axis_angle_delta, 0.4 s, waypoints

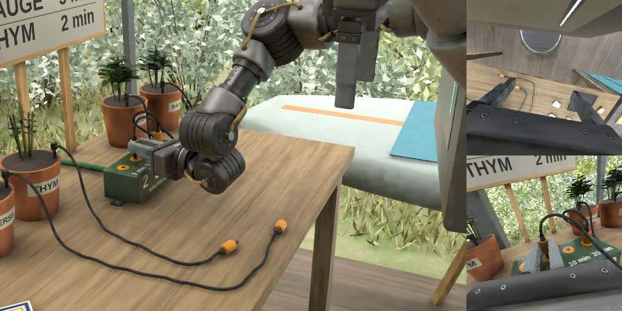R 681 -293 92, 93 -37 -4, -37 -93 0, 17. L 243 63 360, 0 0 -100, 12 99 0, 110. Camera 203 788 562, 23 -89 -39, -97 -26 2

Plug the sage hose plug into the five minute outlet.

right position: 0.0 -0.1 -2.5; rotation: -0.47 0.85 -0.25 0.1; gripper: 0.0
left position: 0.0 0.0 0.0
